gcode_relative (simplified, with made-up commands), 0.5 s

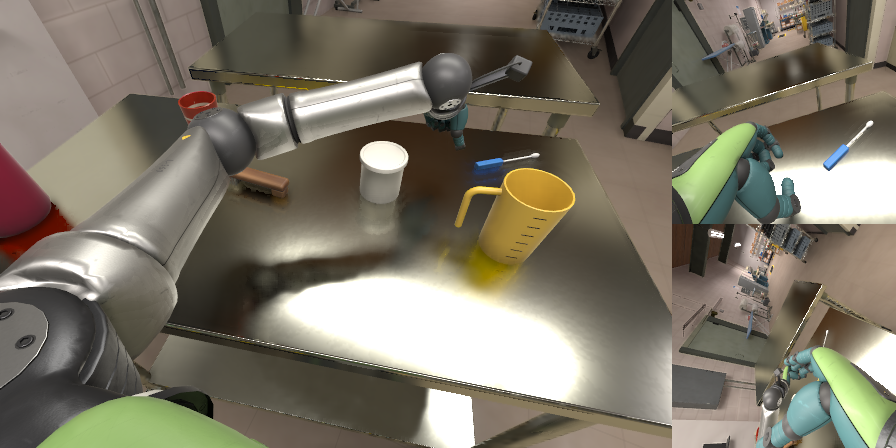R 495 -123 1370, 8 99 8, 93 -4 -37, 96, tips 15 -12 123, 21 106 124, 4 106 125, -13 107 122, -28 104 102. L 725 161 1080, 26 -28 -93, -86 -51 -9, 17, tips 17 -25 106, 17 -69 108, 6 -44 74, -10 -40 66, -22 -39 60. Camera 115 44 1450, 55 38 -74, 57 -82 0

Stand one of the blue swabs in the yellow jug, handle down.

T2 G91 G1 X4.5 Y-4.0 Z-7.1 A2.6 B4.0 C2.6 S17.0
